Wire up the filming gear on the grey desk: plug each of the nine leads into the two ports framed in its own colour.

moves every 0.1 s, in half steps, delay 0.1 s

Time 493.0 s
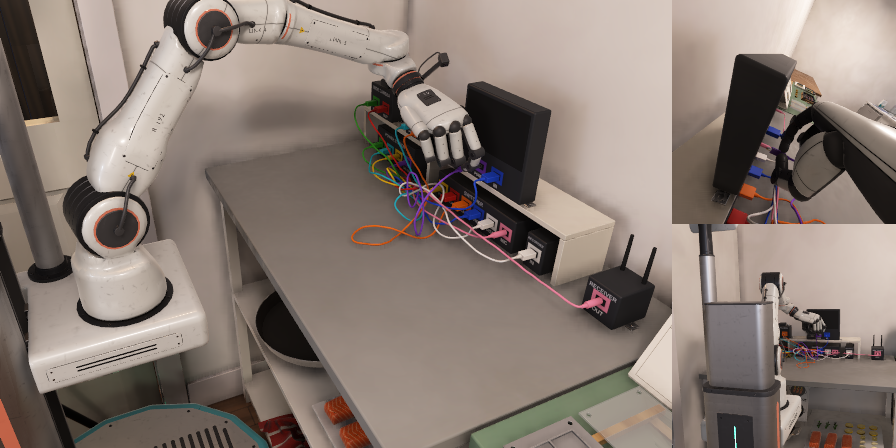C530 R561627517530594486535476410000t528553655i530578657m509565587r486562578l468560571e443549496

hold
hold
hold
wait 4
R503502497
R508508497
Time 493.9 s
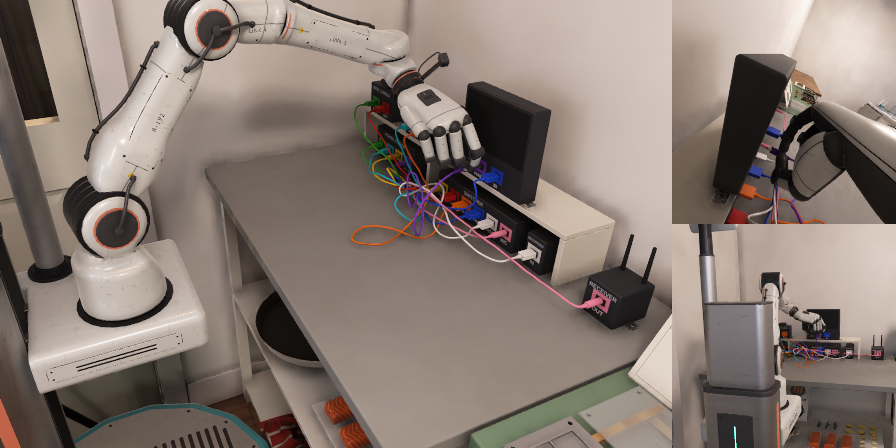C530 R561627517530594486535476410000t528553655i531578657m509564588r486562579l468559572e444549496

R510508498
R508504497
R503500497t503514493
hold
hold
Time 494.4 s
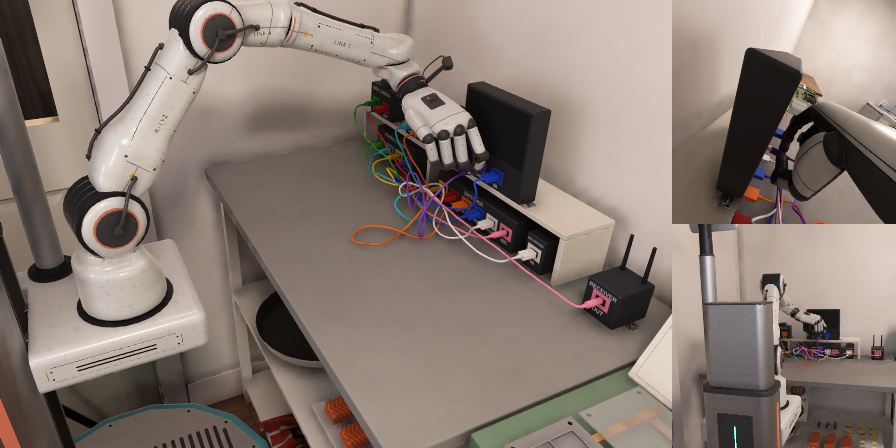C530 R564629517530594486535476410000t528553655i531578657m509564588r486562579l468559572e445550497

R502498501
R504498502
R504498500
R503496499
R502496501
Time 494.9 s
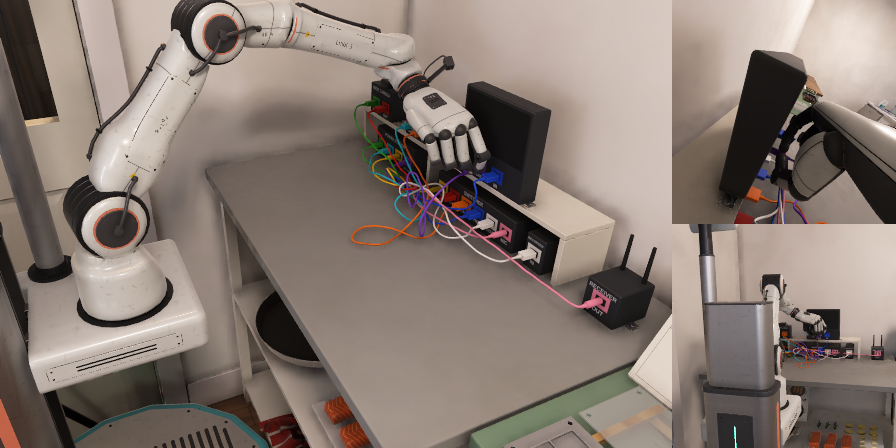C530 R564629518530594486535476410000t528553655i531578657m509564588r486562579l468559572e446551498

R502496501
Rt503515492i499484490
Rt504518490i500481487
Rt505522488i501479486
Rt505525486i504478485
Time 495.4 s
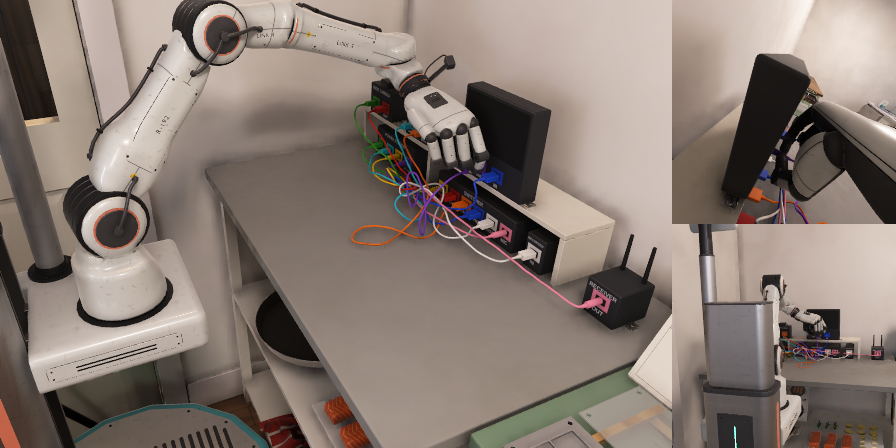C530 R565629518530594486535476410000t528553655i527577656m509564588r486562579l468559572e446551498

Rt505528484i505476484
Rt505530482i506474481
hold
hold
R501496494
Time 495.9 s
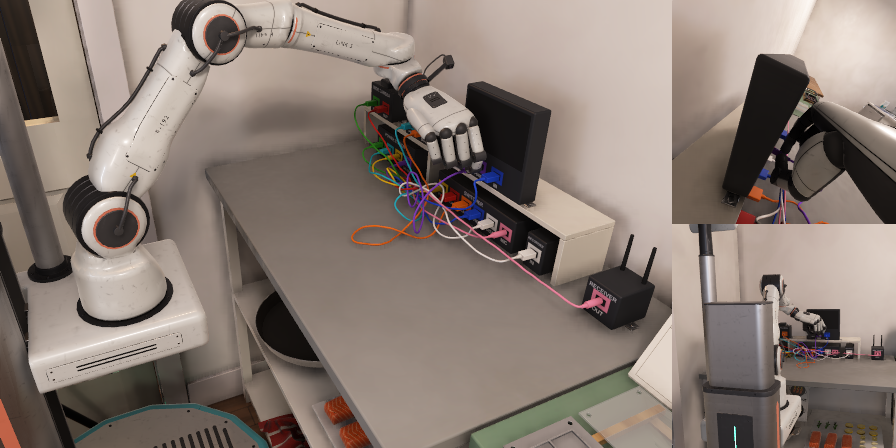C530 R565629519530594486536475410000t528553655i526577656m509564588r486562579l468559572e446551498

R502494495
R502494495
R502492495
R504492495
R506492496
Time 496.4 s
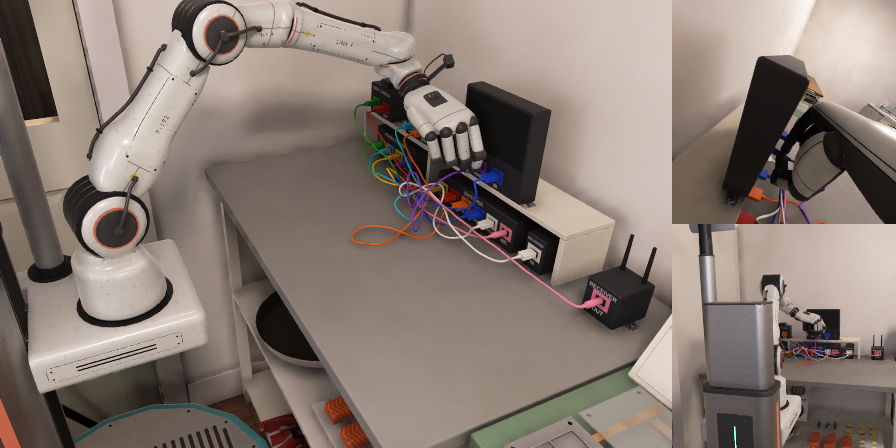C530 R565628519530594486536475410000t528553655i526577656m509564588r486562579l468559572e446551498

R506496496
R506496496
hold
hold
hold
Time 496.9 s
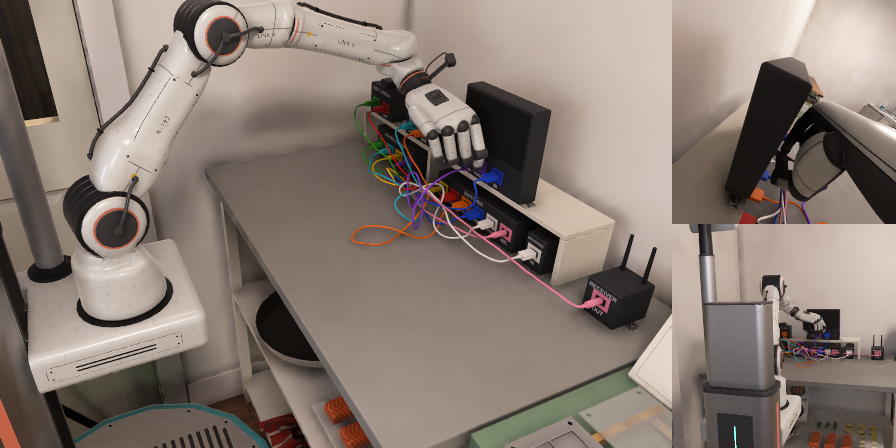C530 R566628519530594486536475410000t528553655i526577656m509564588r486562579l468559572e447552498

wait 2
R504498495501500498500
R505498494502498496500
R504498495505502494500
R505498498505506494500
R506496496500502500500
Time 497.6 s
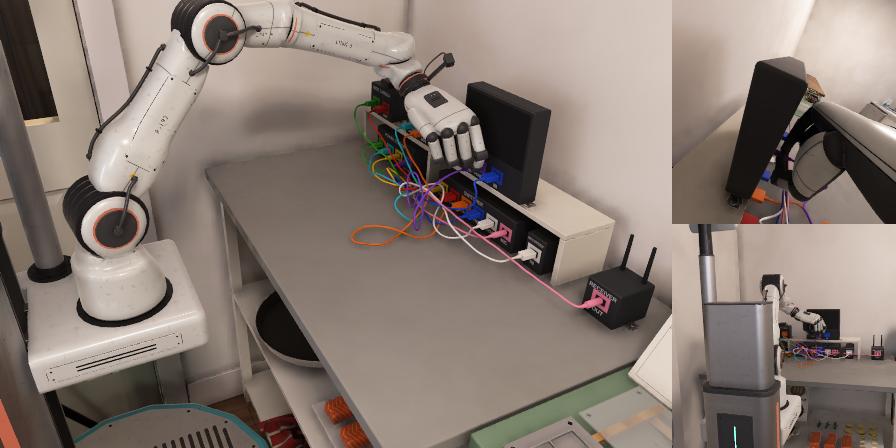C530 R566628519533594488535476409000t527553655i526577656m509564588r486562579l468559572e446551498

R509494495498496505500
R508496497500500500500
R507498499502506495500
R508496497501502498500
R509494495498494505500
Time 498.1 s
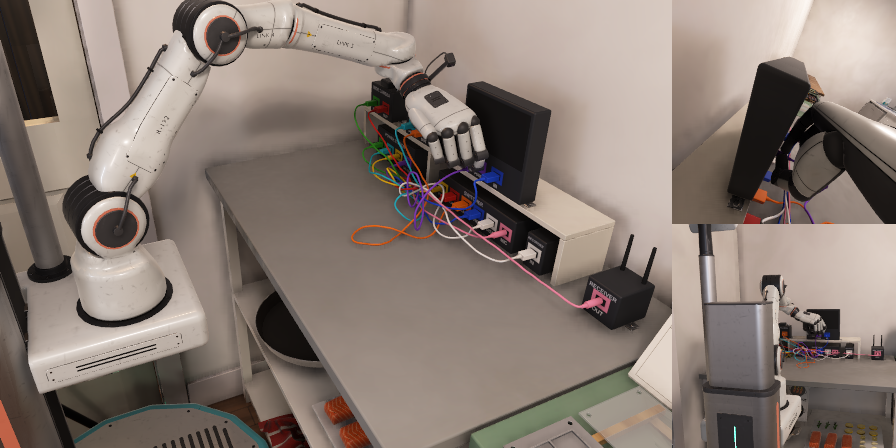C530 R566628520533594488534476409000t527553655i526577656m509564588r486562579l468559572e447552498

R508494497498496504500
R506496496501502498500
R505498498502504496500
hold
hold
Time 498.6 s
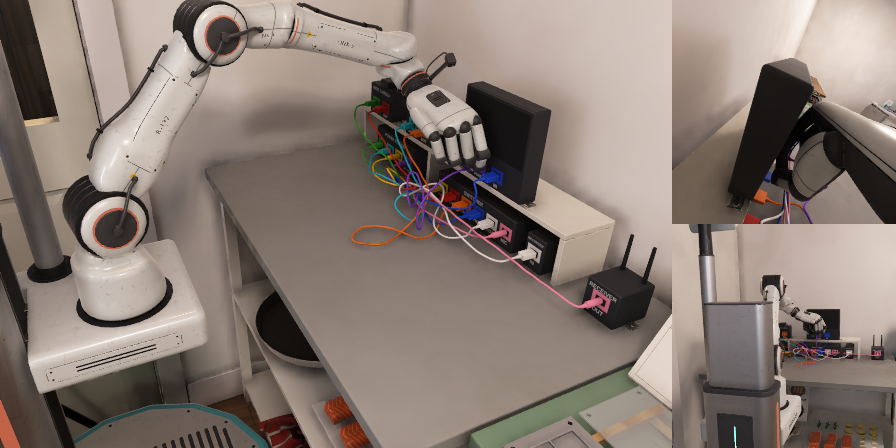C530 R567628520532594488536476410000t527553655i526577656m509564588r486562579l468559572e447552498

R505498498501504498500
R507498499502504496500
R507496499500500500500
R510496498498496504500
hold
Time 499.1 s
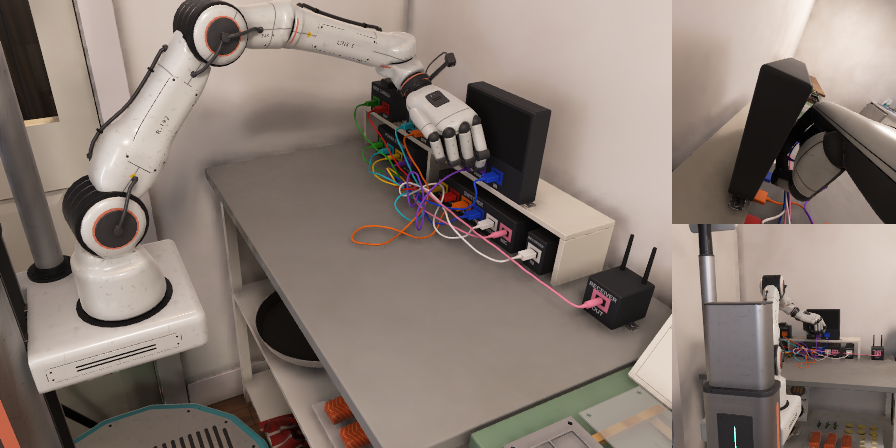C530 R567628520532594488536476410000t527553655i526577656m509564588r486562579l468559572e447552498

hold
hold
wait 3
R503498497
R501498498
R499498497
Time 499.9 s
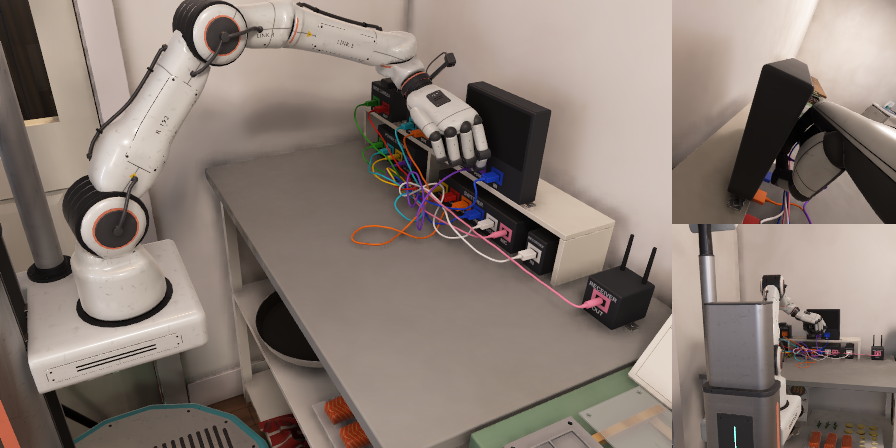C530 R567628520532594488537476410000t527553655i526577656m509564588r486562579l468559572e447552498

R497498497
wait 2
Rt504530481
hold
R502498496
R503498499
R506498501
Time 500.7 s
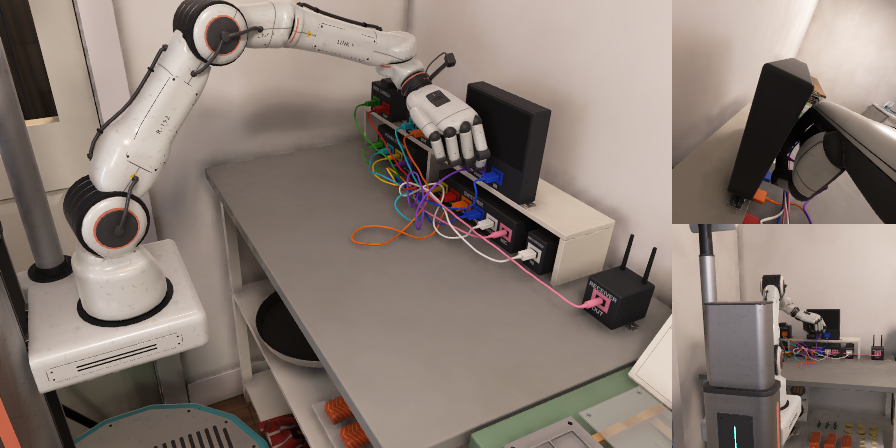C530 R567628520532594488537476410000t527553655i526577656m509564588r486562579l468559572e447552498

R508498501
hold
hold
R505498498
R502498496
R499498497
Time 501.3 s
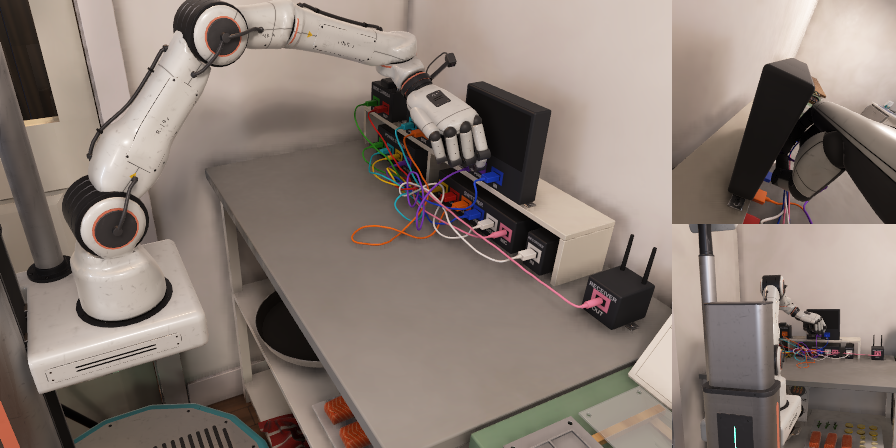C530 R567628520532594488537476410000t527553655i526577656m509564588r486562579l468559572e447552498

hold
R499498497
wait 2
Rt503522488i504480488
Rt501507497i501494497
Rt500499500i500501500
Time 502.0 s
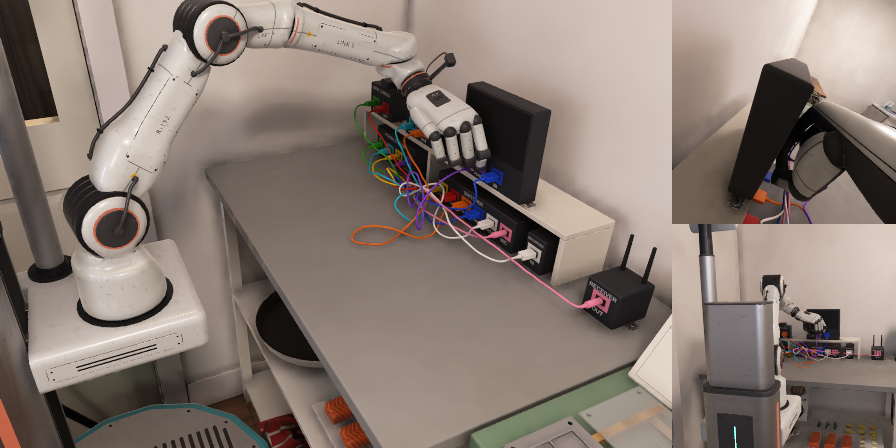C530 R567628520532594488537476410000t527553655i526577657m509564588r486562579l468559572e447552498

Rt500498500
Rt500498500i500502500
Rt500498500i499502500
Rt500494500i499508500m500499503r500499502l500499502
Rt498487500i498513499m500498509r500497505l501498505
Rt498484500i498516500m500498512r500497509l502496506
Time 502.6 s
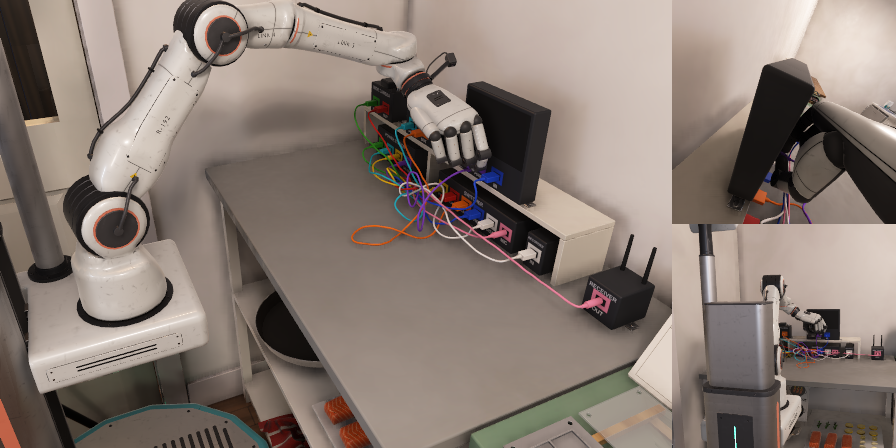C530 R567628519532594488537476410002t527549655i526581657m509563589r486562580l468559572e447552498

Rt498490500m500498510r500499506l501498507
Rm499500508r500500503
Rt499500500r500500503l501500503
Rm500501503l501500502
Rr500500503l501500503
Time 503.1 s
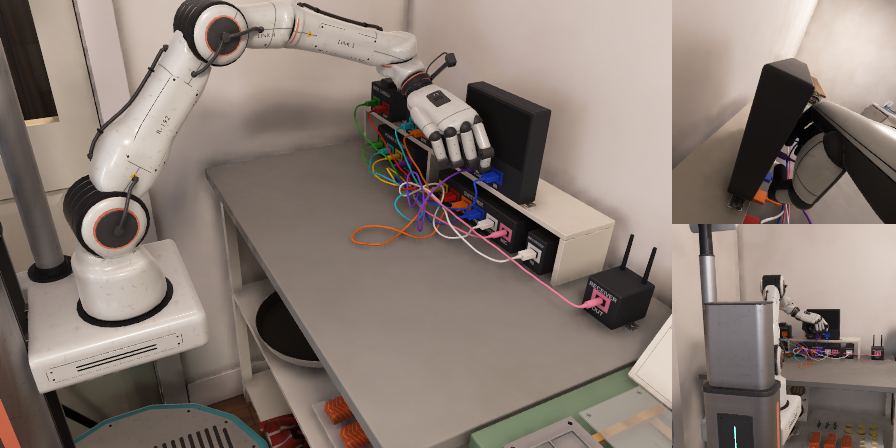C530 R567628519532594488537476410022t524535655i524597657m509561604r486559588l469556581e447552498

R497494497r500500503
R491480496m500500501l500500502
R480466491r500499502
R462456483501500498500
R445456471r500499501
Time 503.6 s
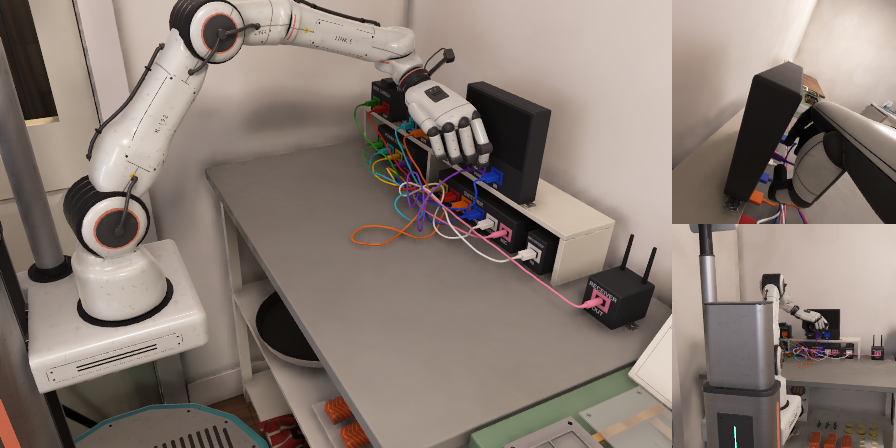C530 R565625519532594488537476410023t524535655i524597657m509562605r486558592l469556584e445550497

R427458463501498498500r500499501
R412464456
R404472454
R404482454
R405492453
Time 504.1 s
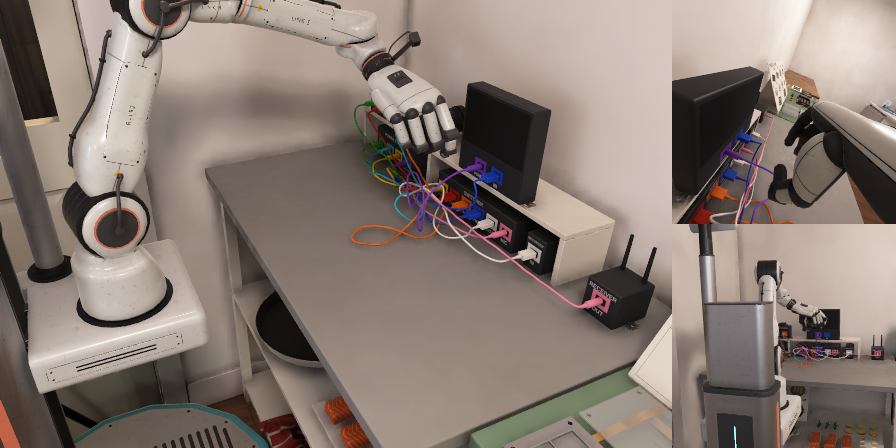C530 R545614509534593489537476410023t524535655i524597657m509562606r486557594l469556584e425537484

R401500451
R402508454498502504500
R404514454
R417516460499504506500
R433514468
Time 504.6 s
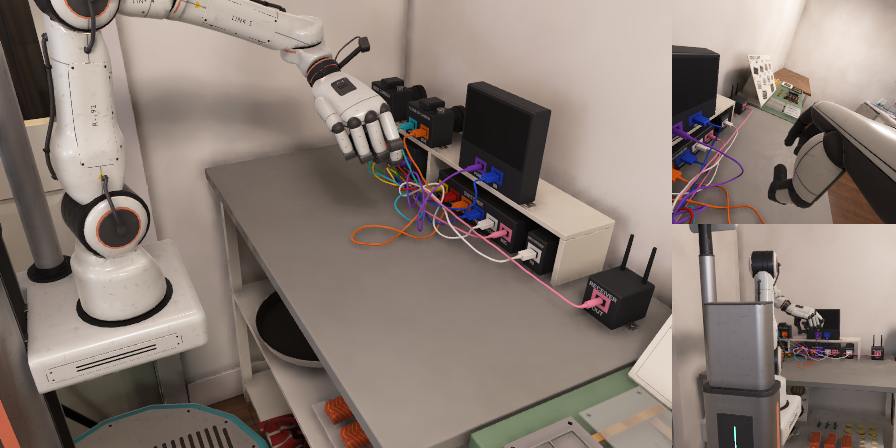C530 R519615497534593489537475411023t524535655i524597657m509562606r486557594l469556584e404532469

R463508481
hold
hold
hold
hold
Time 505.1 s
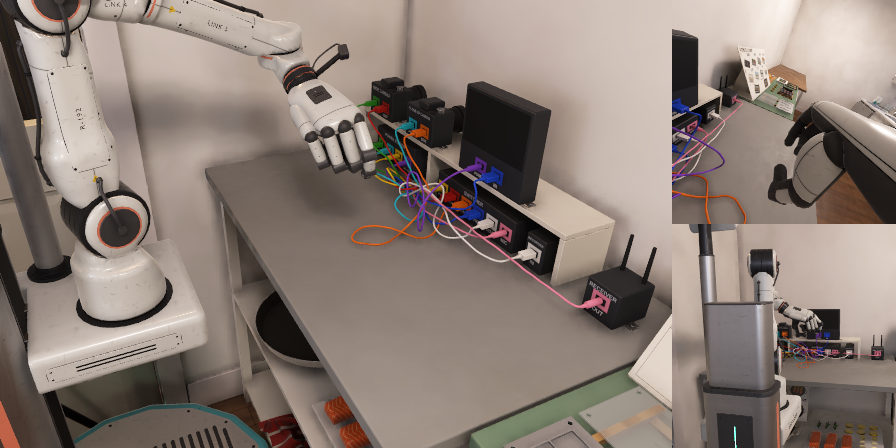C530 R510617493532594488536476410023t524535655i524597657m509562606r486557594l469556584e398532464

hold
R500500500
hold
hold
hold
hold
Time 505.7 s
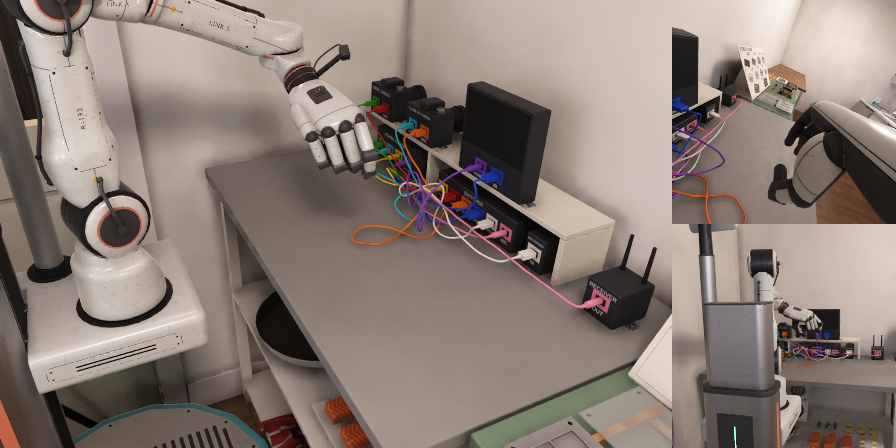C530 R510617493531594488536476410023t524535655i524597657m509562606r486557594l469556584e399532464

hold
hold
hold
hold
hold
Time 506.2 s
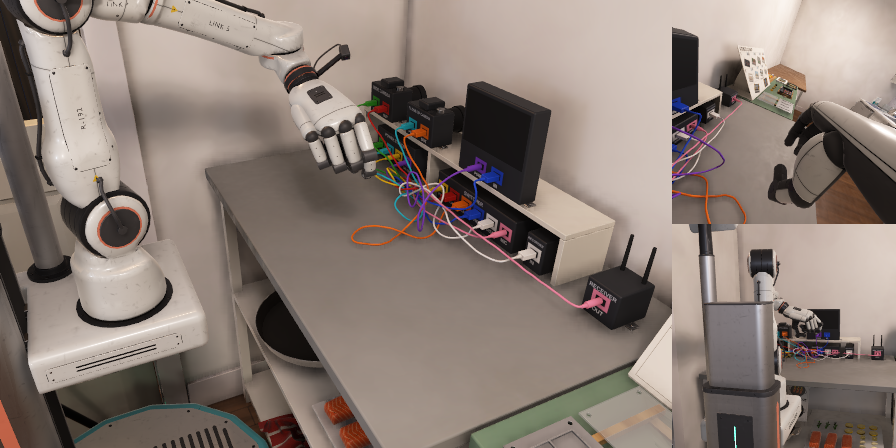C530 R510617493532594488536476410023t524535655i524597657m509562606r486557594l469556584e399532464

done
